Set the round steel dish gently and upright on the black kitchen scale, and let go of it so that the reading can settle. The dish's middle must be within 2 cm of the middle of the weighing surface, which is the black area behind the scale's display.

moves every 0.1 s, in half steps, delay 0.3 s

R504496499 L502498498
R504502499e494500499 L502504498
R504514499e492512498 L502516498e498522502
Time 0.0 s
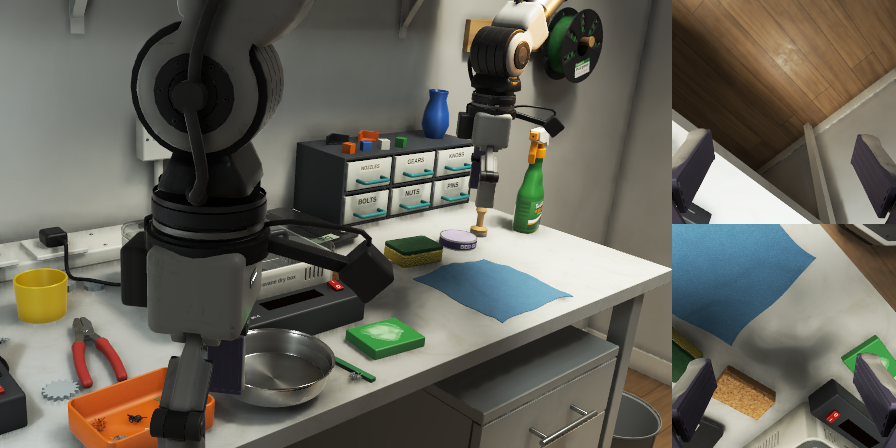C517 R560571517500600500491500400096e609468554 L482566349500600500491500400096e516441345

R504532499e488524498 L500534498e498540500
R502546498e474524497 L500548498e498552502
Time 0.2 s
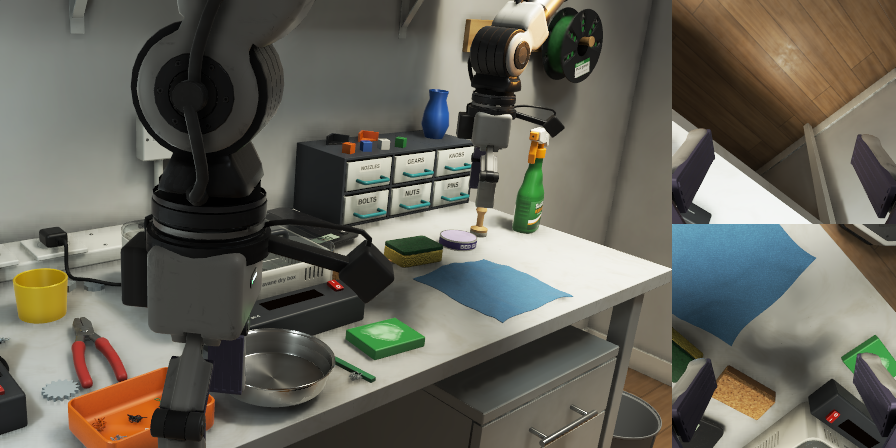C517 R560572517500600500491500400096e609468554 L482567349500600500491500400096e516441345

R502556498e456518493 L500558498e496560501
R502552498e467524493 L502554498e496558501
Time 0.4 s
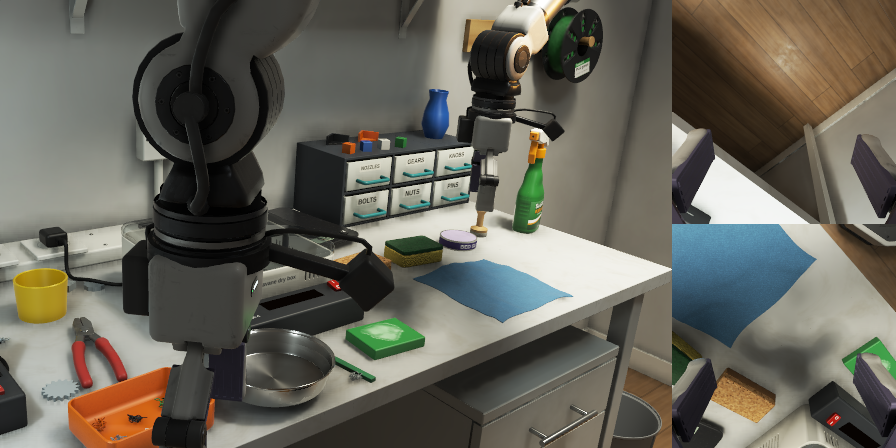C517 R560576517500600500491500400096e608470554 L482571349500600500491500400096e516445345

R502544498e490538498 L503546496e498550500
R502540498e496542499 L505542497e500548500
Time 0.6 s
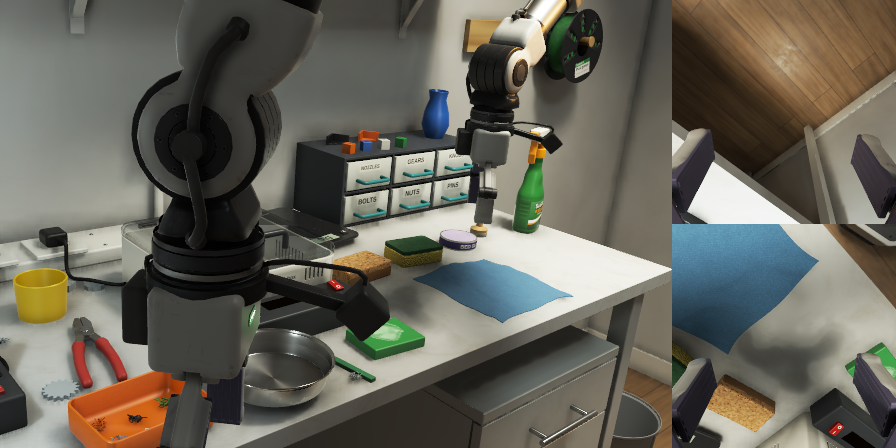C517 R560581517500600500491500400096e605473554 L482576349500600500491500400096e516450345

R504538499e506548501 L504538499e500546500
R504526499e530560504 L502528498e502536500
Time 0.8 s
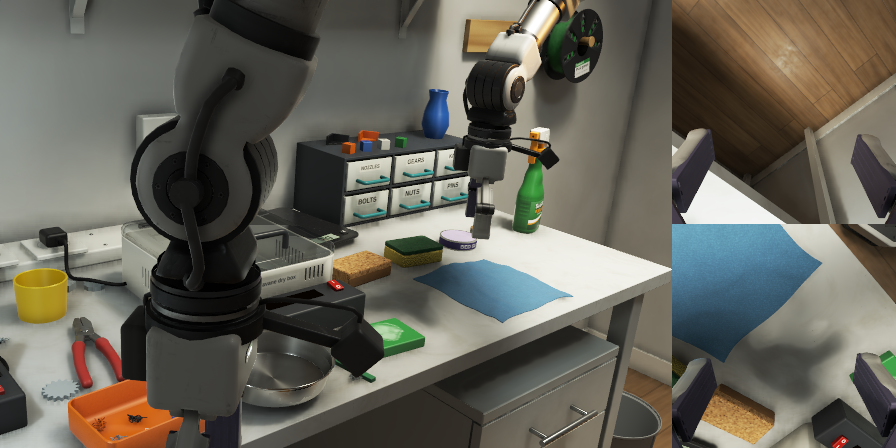C517 R560585517500600500491500400096e604477553 L481581349500600500491500400096e516455345

Re526540503
hold
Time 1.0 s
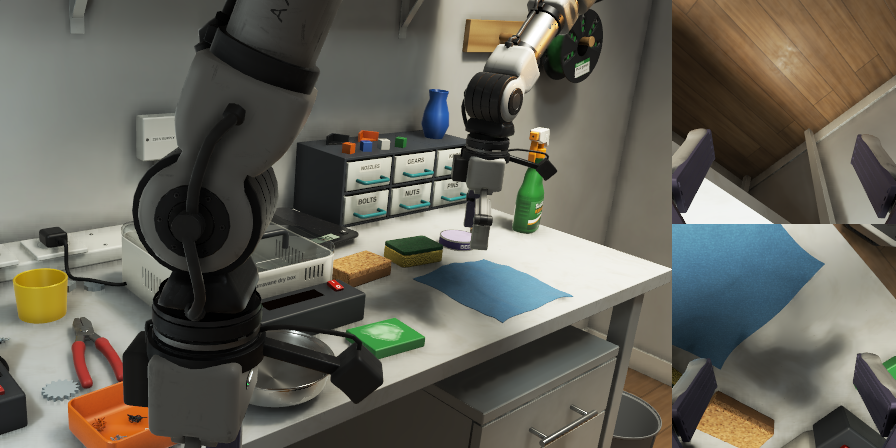C517 R560591517500600500491500400096e605482554 L482586349500600500491500400096e516459345

hold
hold
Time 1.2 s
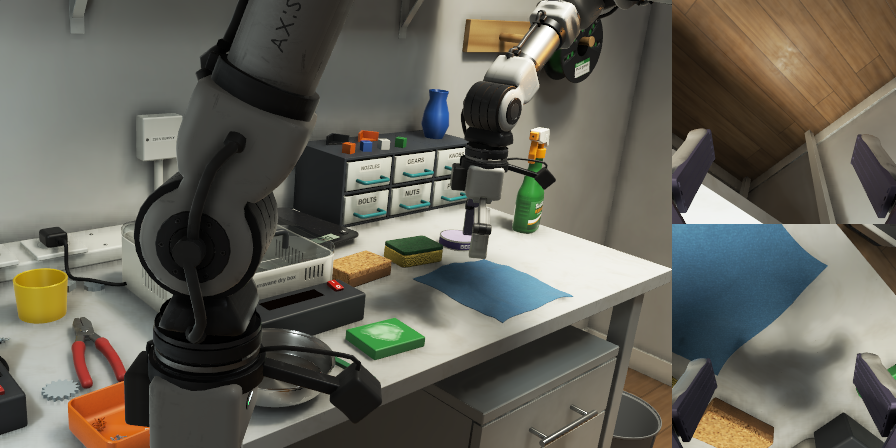C517 R560591517500600500491500400096e609488554 L482586349500600500491500400096e517461345

R502498500
hold
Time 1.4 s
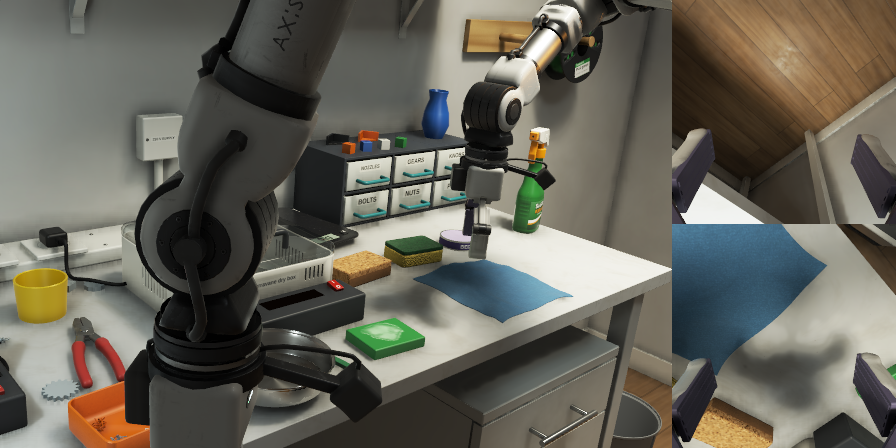C517 R560591517500600500491500400096e609488554 L482586349500600500491500400096e517461345

R493494493
R484490480498502500500
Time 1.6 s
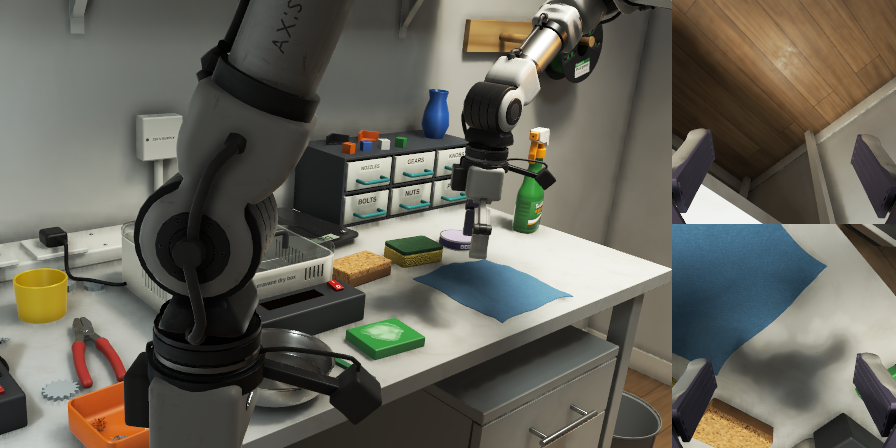C517 R560591517500600500491500400096e608487554 L482586349500600500491500400096e516461345

R465484462495508493500
R447480447490516488500
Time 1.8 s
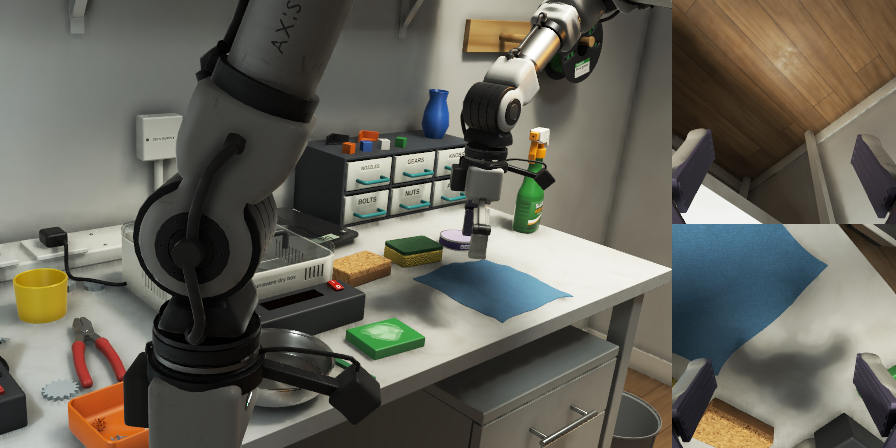C517 R559591517500600500491500400096e606485554 L482586349500600500491500400096e516461345

R433476436487522483500
R430476433483526484500
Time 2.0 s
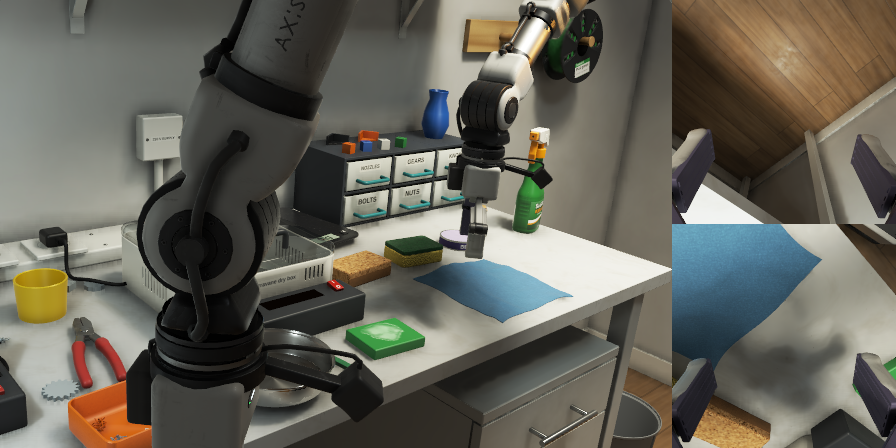C517 R556590514502600499488499401096e591475549 L482586349500600500491500400096e516461345

R430476433482528486500
R431478435484528491483
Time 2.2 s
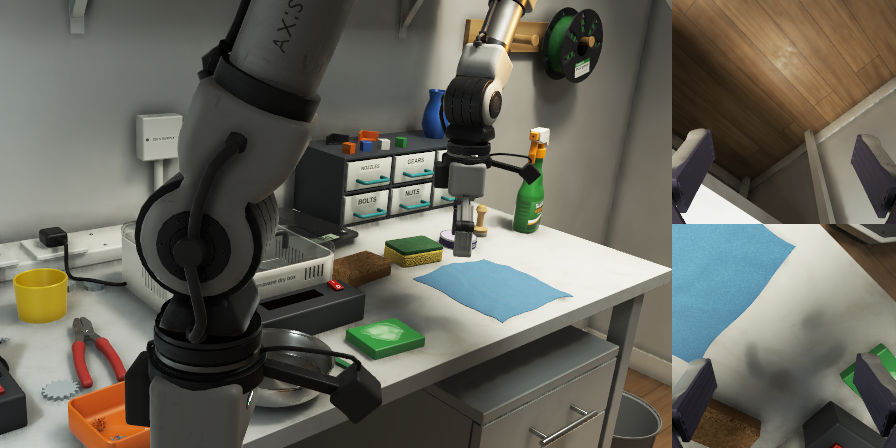C517 R550588508507600495481496402096e572465539 L481587349500600500491500400096e516461345

R427478435485528493500
R426480432485528495467
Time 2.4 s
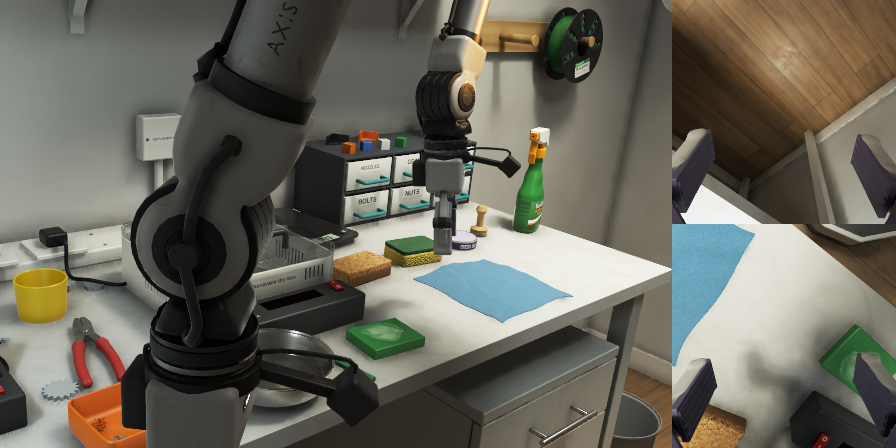C517 R543586502512599488472492404096e560460528 L481587348500600500491500400096e516461345

R421484427484530499500 L500500498
R416488422483532505482
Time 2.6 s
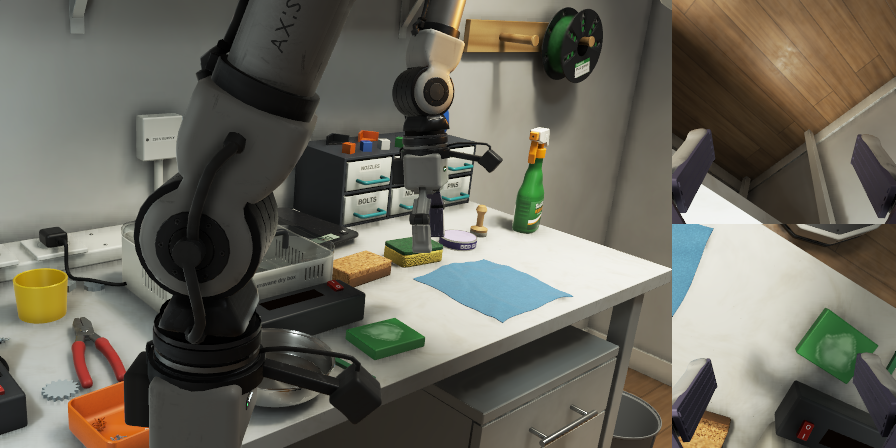C517 R534584494514597482461489409073e551457518 L482586349500600500491500400096e517461345

R414496420484532509500
R414504422483532513500
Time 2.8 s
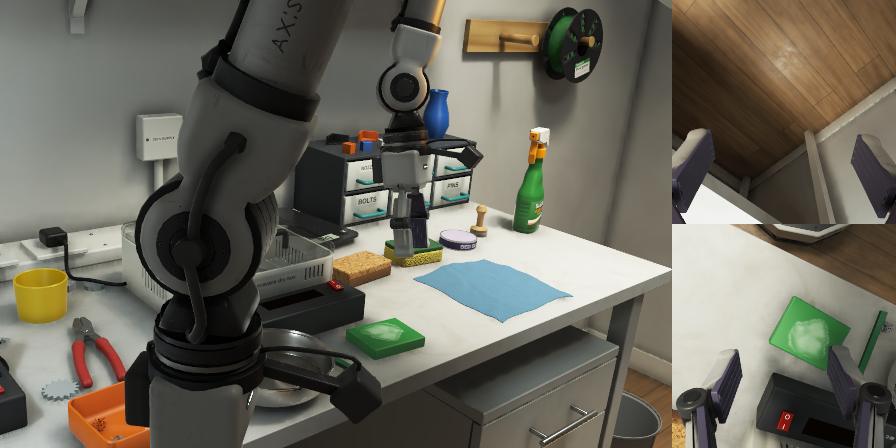C517 R528583489514596477454486412063e545456508 L482586349500600500491500400096e517461345

R419520427483532515500
R427536435482528517500
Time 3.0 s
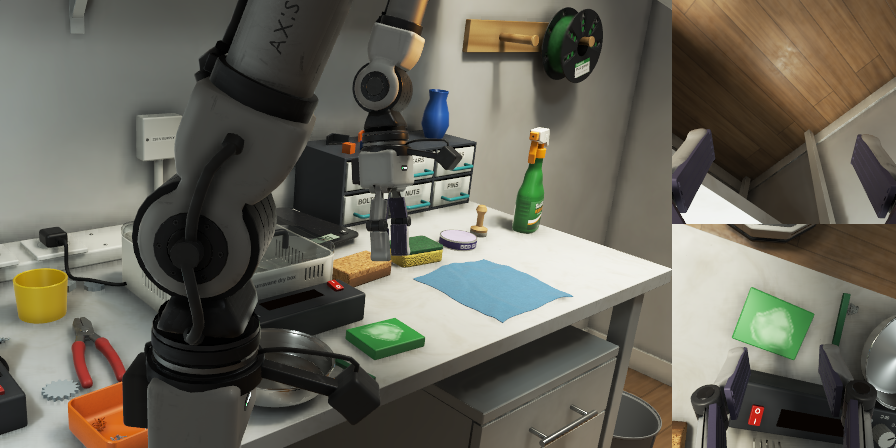C517 R517583479508595471443480420046e540456500 L482586349500600500491500400096e517461345

R445544450487520514500
R465542469492512509500
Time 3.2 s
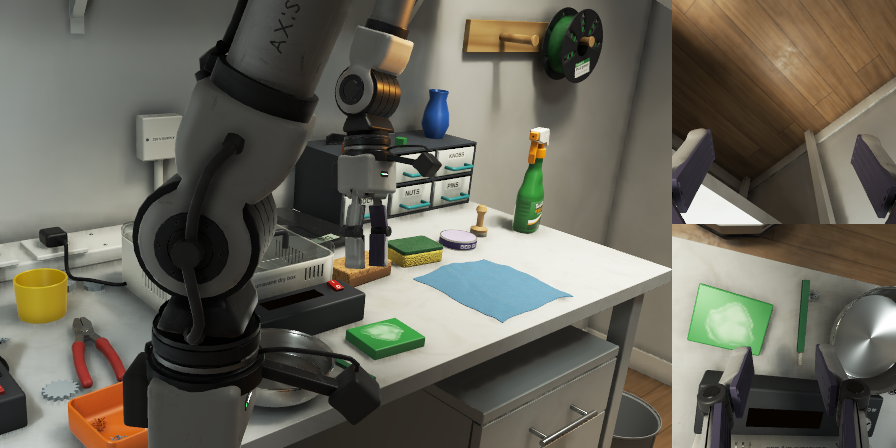C517 R509585472500594466436474428046e535458493 L482586348500600500491500400096e517461345

R483528484
hold
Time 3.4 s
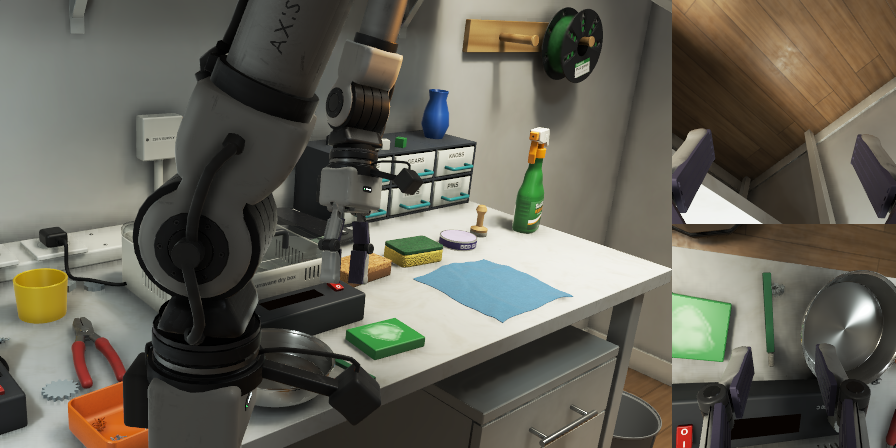C517 R505589468496593463433470432046e531463488 L482586348500600500491500400096e517461345

hold
hold
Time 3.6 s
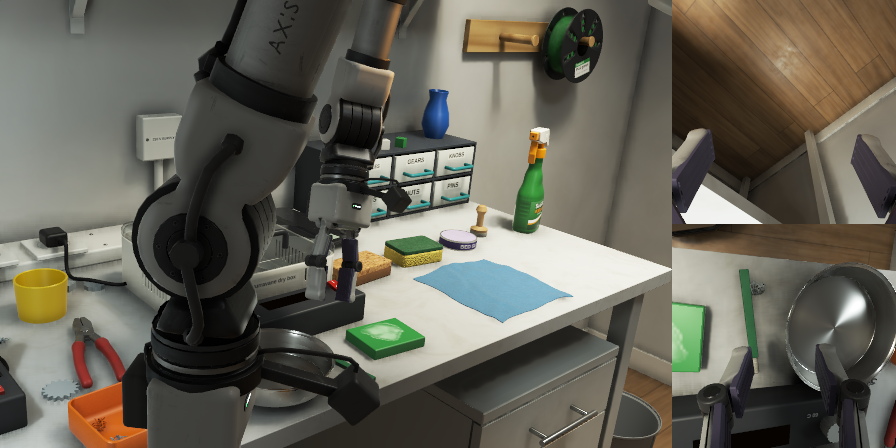C517 R503593466494592462432468433046e529467486 L481586348500600500491500400096e517461345

hold
hold
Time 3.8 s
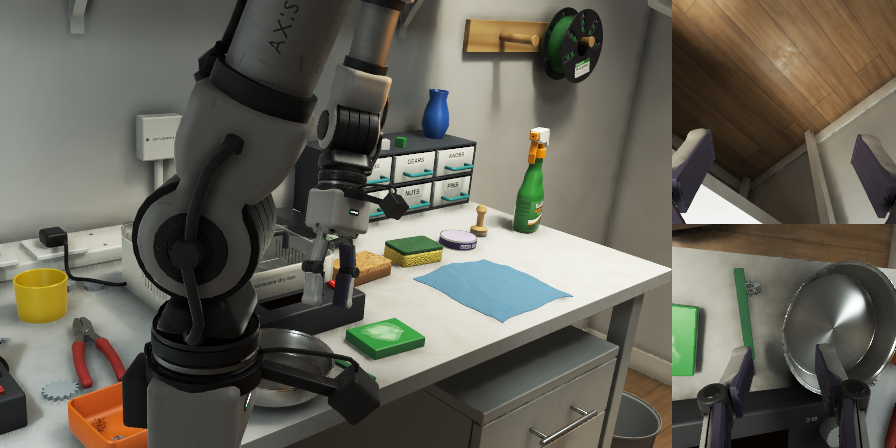C517 R503593466493592462432468434046e529467486 L482586349500600500491500400096e517461345

hold
hold
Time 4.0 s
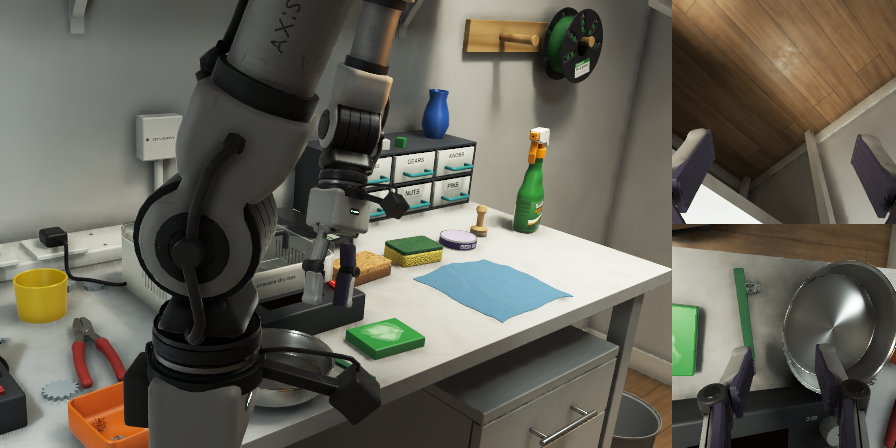C517 R503593466493592462432467434046e529467486 L482586348500600500491500400096e517461345

R505498497
hold
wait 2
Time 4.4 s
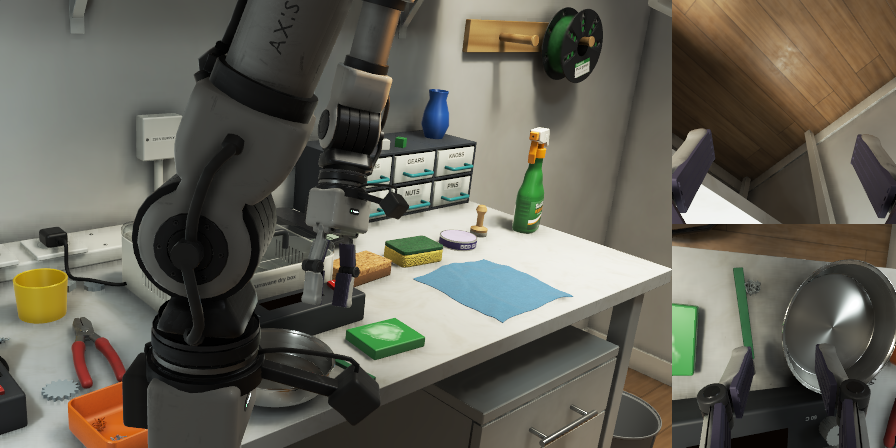C517 R503593466493592462432467434046e529467486 L482586348500600500491500400096e517461345

R499512496
R498528489
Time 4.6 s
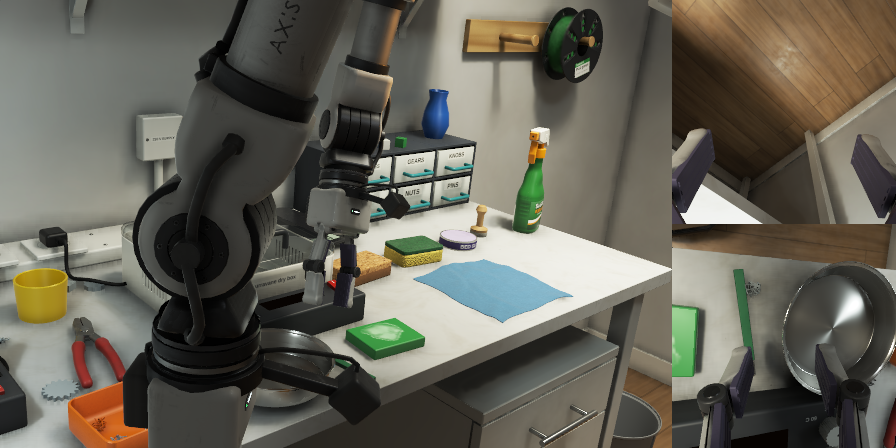C517 R503593466493592462432467434046e529467486 L482586348500600500491500400096e517461345

R495546485
R491554482
R491556482
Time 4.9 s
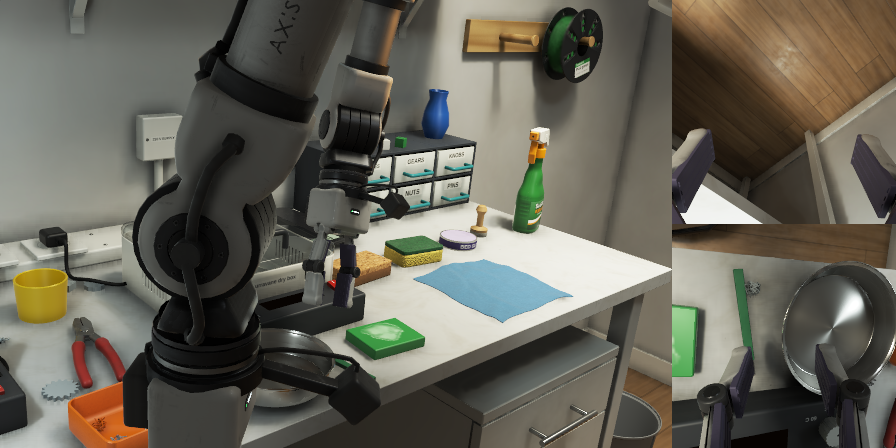C517 R503595465493592462432468434046e528469485 L482586349500600500491500400096e517461345

R491550484
R492540488500500502500
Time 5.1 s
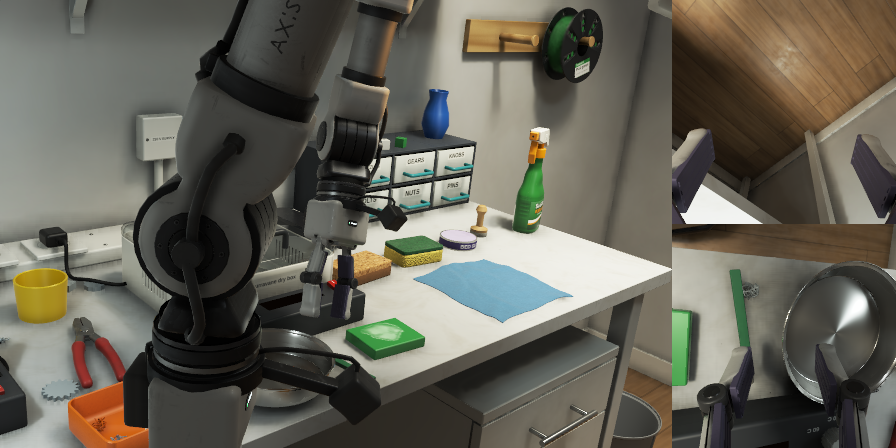C517 R502599464493592462432468434046e526475482 L482586348500600500491500400096e517461345

R496528491
R499516496
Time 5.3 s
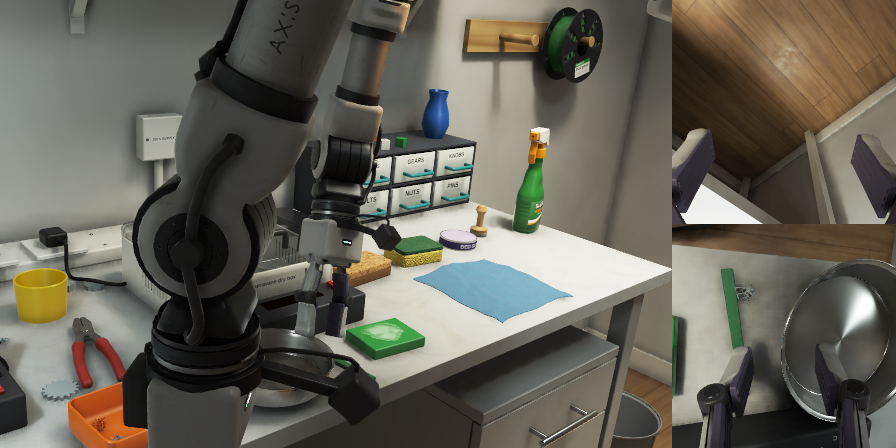C517 R500606462494592462432468434046e525480480 L481586348500600500491500400096e517461345

hold
hold
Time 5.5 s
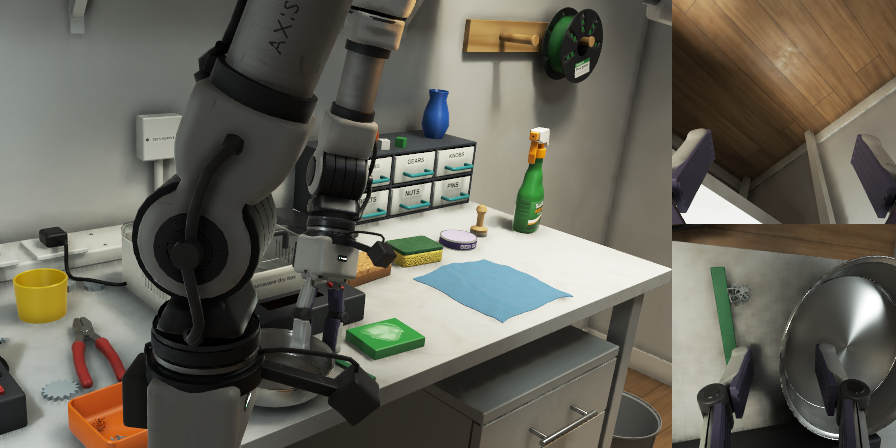C517 R500609461494592461433467434046e524483479 L482586348500600500491500400096e517461345

R502498498500500500460
R502498498500500500460
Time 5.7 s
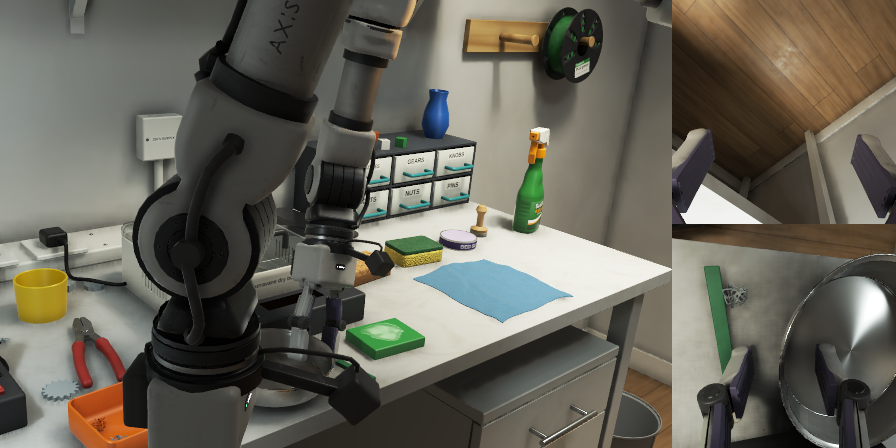C517 R499611461493592461433467434046e524484479 L482586348500600500491500400096e517461345

R502498498500500500460
R504498501500500500469
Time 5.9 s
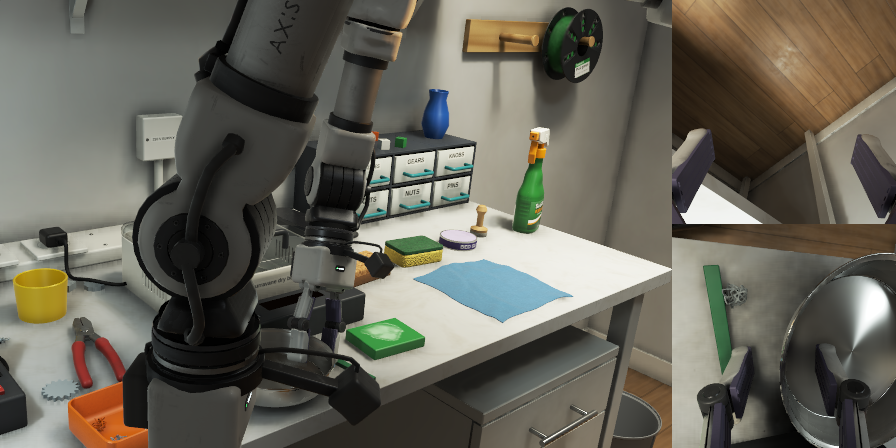C517 R499611461493592461433467434046e524484479 L482586348500600500491500400096e517461345

hold
R504500499
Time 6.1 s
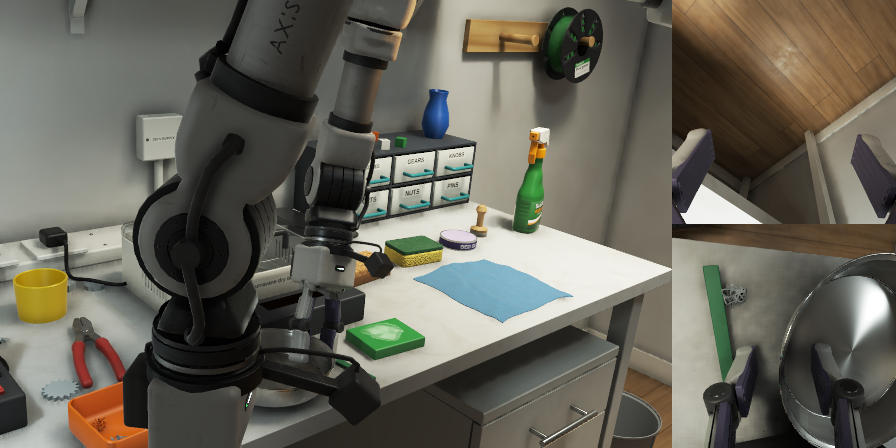C517 R499611460493592461433467434019e524484479 L482586348500600500491500400096e517461345

R504498499
R504490499
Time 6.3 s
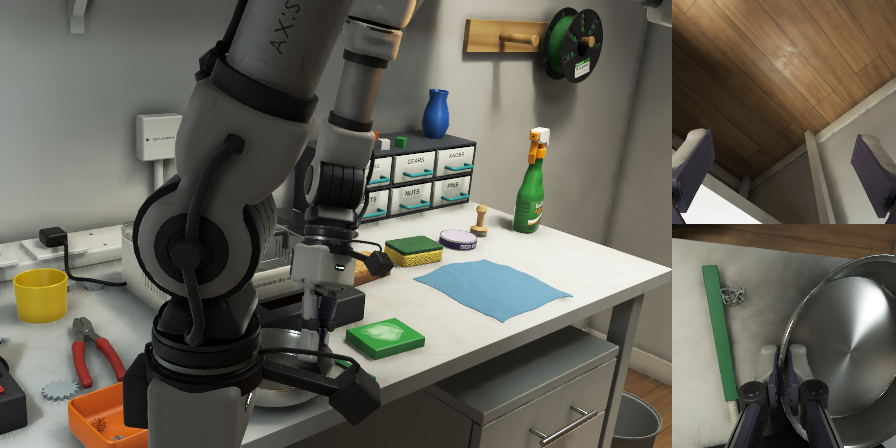C517 R499610461493592461433467434005e524484479 L482586348500600500491500400096e517461345

R504476499
R502456498500500502500
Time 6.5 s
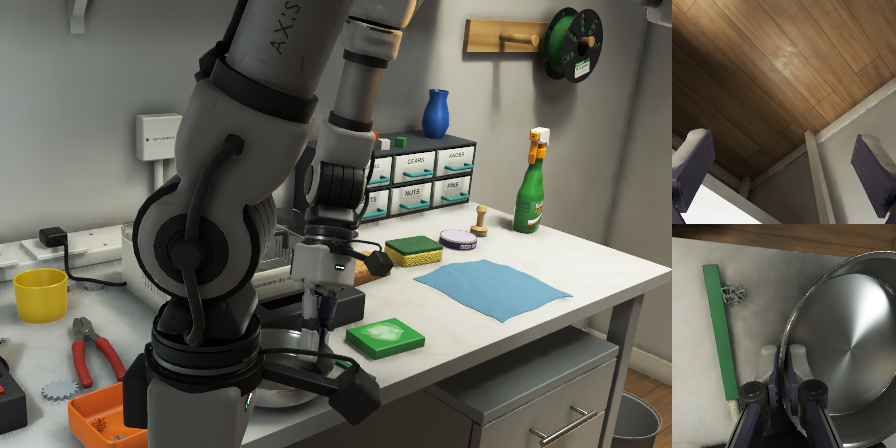C517 R499610461493592461432467434005e524484479 L482586348500600500491500400096e517461345

R502442498
R502444498
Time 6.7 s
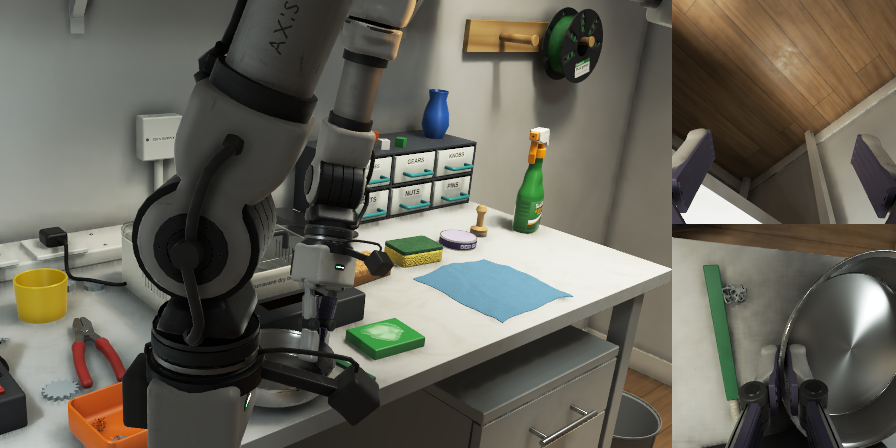C517 R499610461494592462432468434005e524483479 L481586349500600500491500400096e517461345

R502454498
R502474498
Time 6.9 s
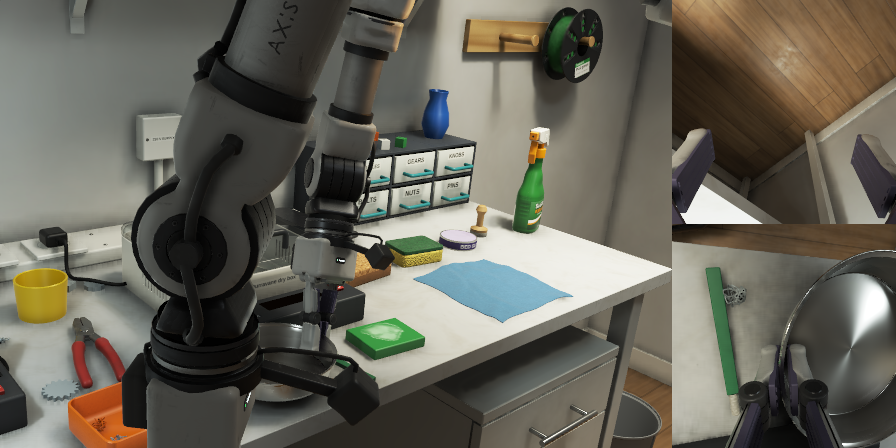C517 R499605461493592462433468434005e525477479 L481586348500600500491500400096e517461345

hold
hold
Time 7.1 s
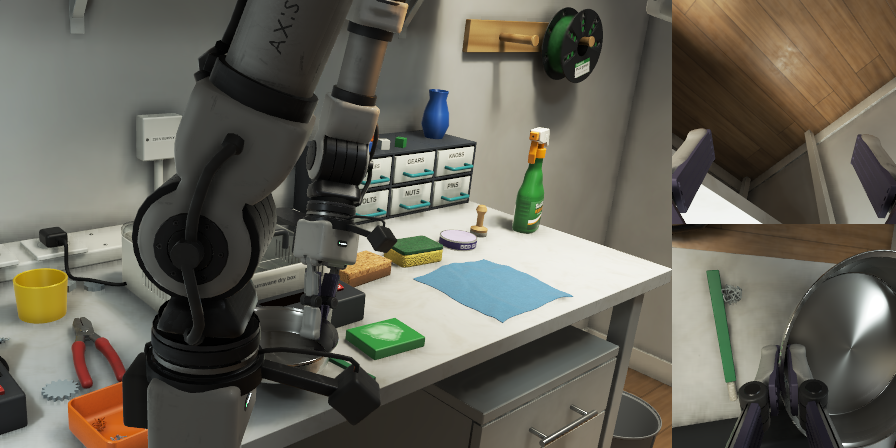C517 R500599460493592462433468434005e526473479 L482586348500600500491500400096e517461345

R502498500
hold
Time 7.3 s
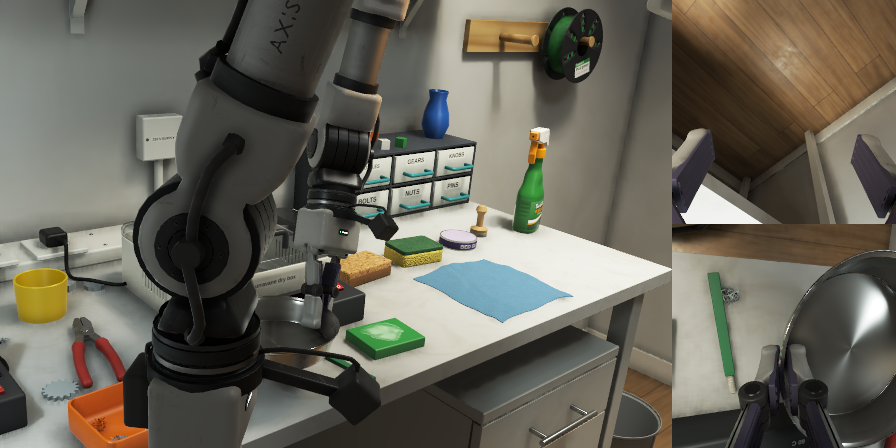C517 R499598460493592462433468434005e526472479 L482586348500600500491500400096e517461345

R502488500
R502474500
R503454505500502502500
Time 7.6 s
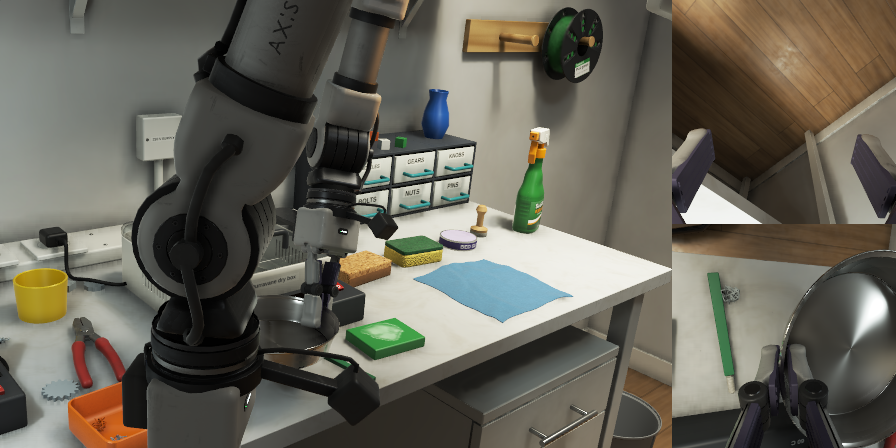C517 R499598461493592462433468434005e526472479 L481586348500600500491500400096e517461345

R504434509500504502500
R506416522498510502500
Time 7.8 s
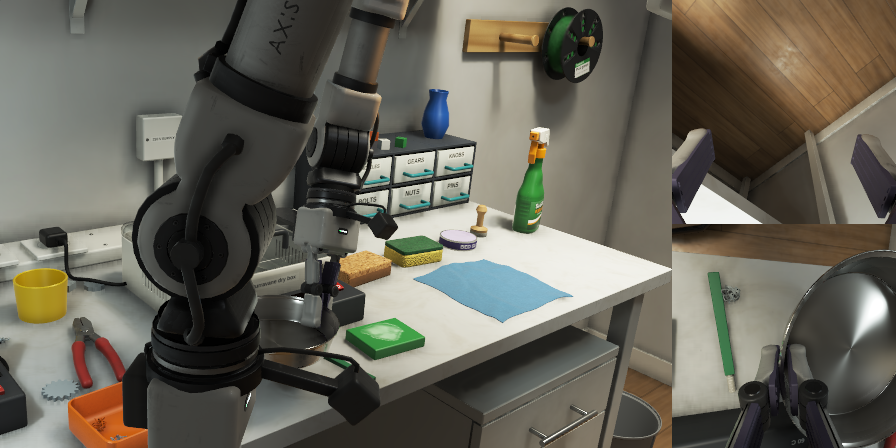C517 R499597461493592462433468434005e527471480 L481586349500600500491500400096e517461345

R509404536498518502500
R511404557500526502500
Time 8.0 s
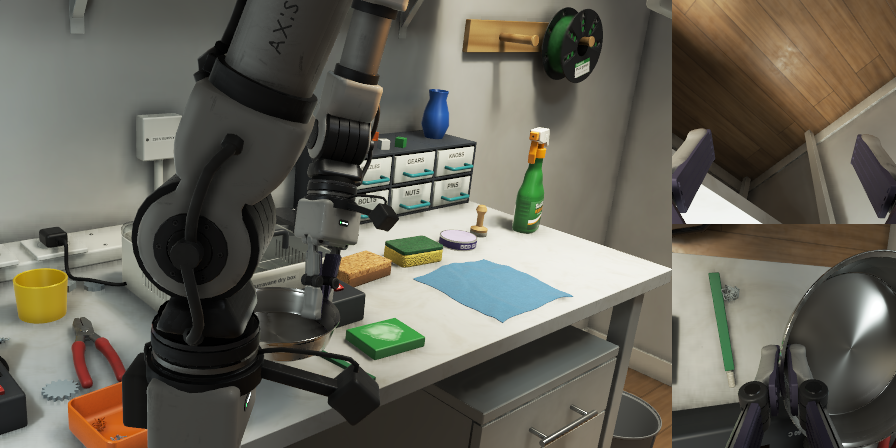C517 R499592461493592462432468434005e529465481 L481586348500600500491500400096e517461345

R511412576500532502500
R511428590500536500500
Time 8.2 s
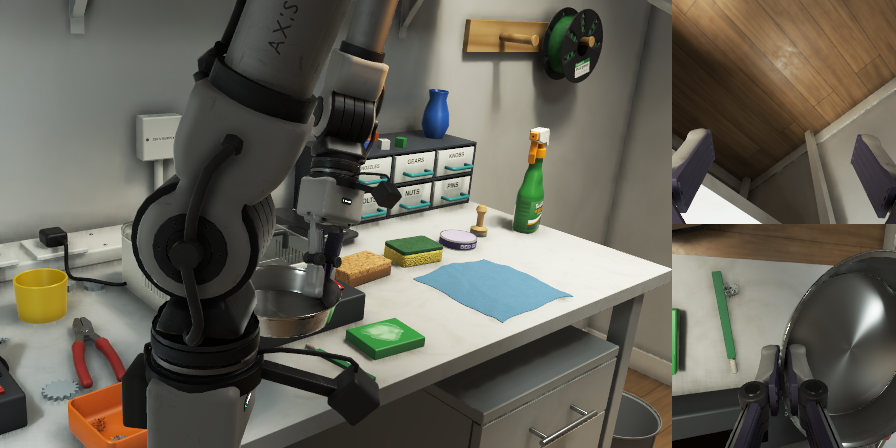C517 R500584464491592462430467437005e533457485 L481586348500600500491500400096e517461345

R509442598500538500500
R507454607500540500500
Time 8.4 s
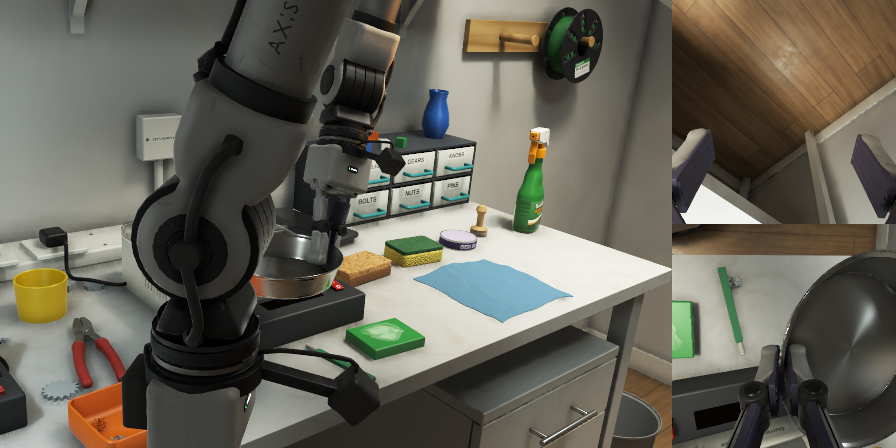C517 R501575470487592463424467444005e540450494 L482586348500600500491500400096e517461345

R507464609500540500500
R506472613500540500500
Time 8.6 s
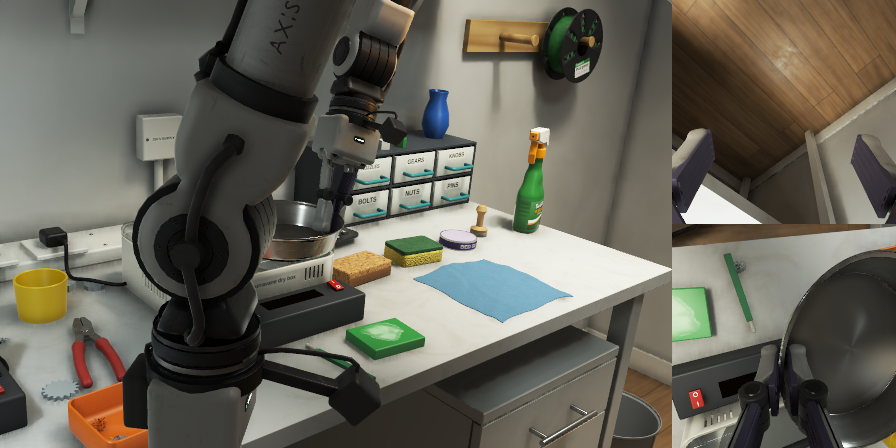C517 R502567482481592466416467457005e548446504 L482586349500600500491500400096e517461345

R504478615502540500500
R501484616502542500500
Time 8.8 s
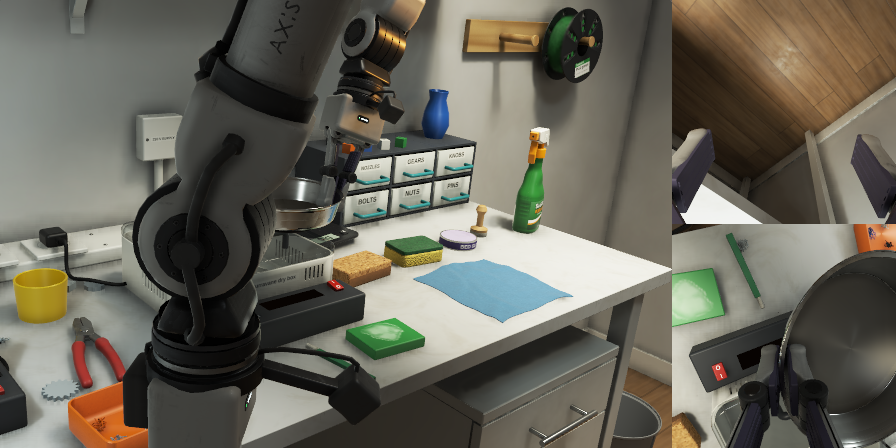C517 R502564490478592467412467466005e557446516 L482586349500600500491500400096e517461345

R500490614502542500500
R500494614502540500500
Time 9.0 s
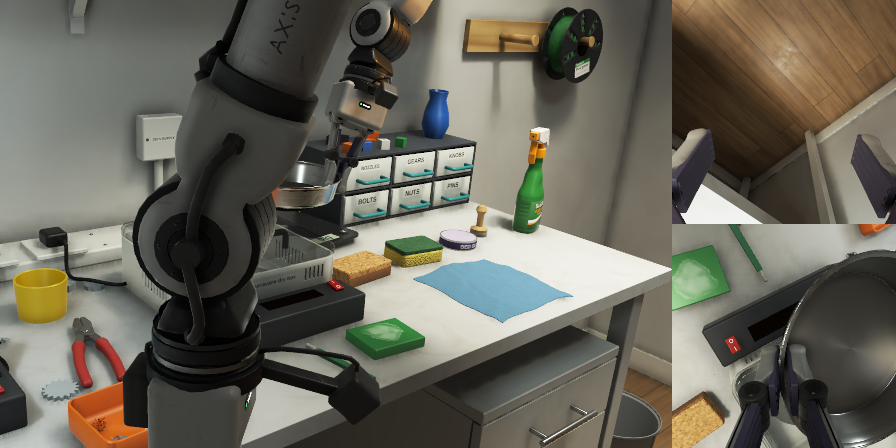C517 R503562501474592470408467478005e565448525 L482586349500600500491500400096e517461345

R498498614502540500500
R497502616504542501500
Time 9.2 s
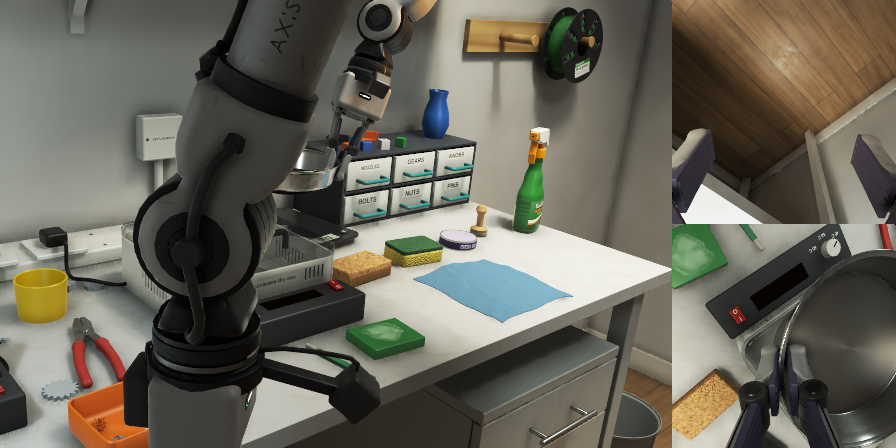C517 R502561515469592475406467495005e572451532 L482586349500600500491500400096e517461345

R495506615504542501500
R494512613502540500500
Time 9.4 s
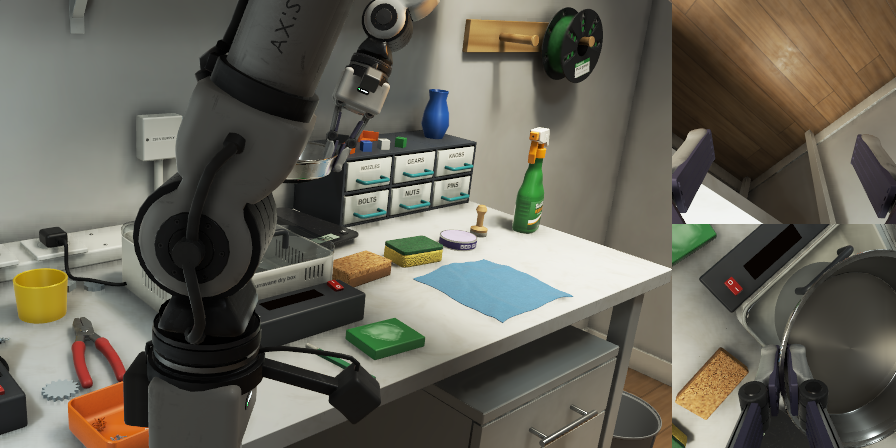C517 R502561526467592479406467507005e577455536 L482586349500600500491500400096e517461345

R491520615502540500500
R490530612504540501500
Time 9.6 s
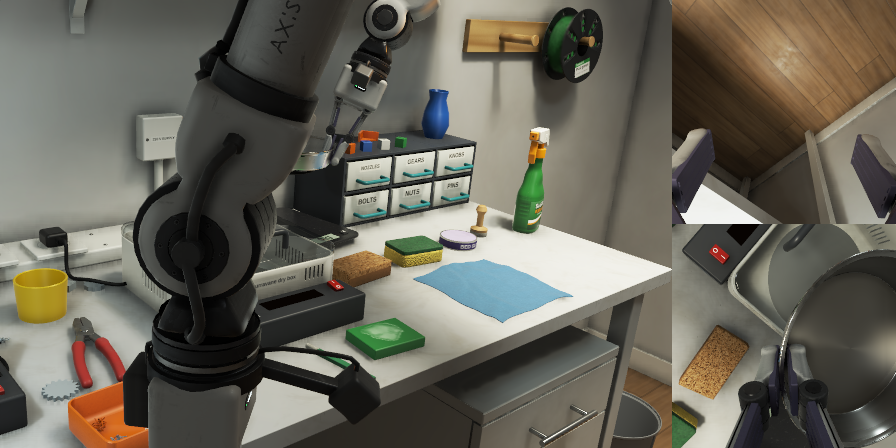C517 R502561535465592483407467517005e580458540 L482586349500600500491500400096e516461345

R488538610504542501500
R488550602504540503500
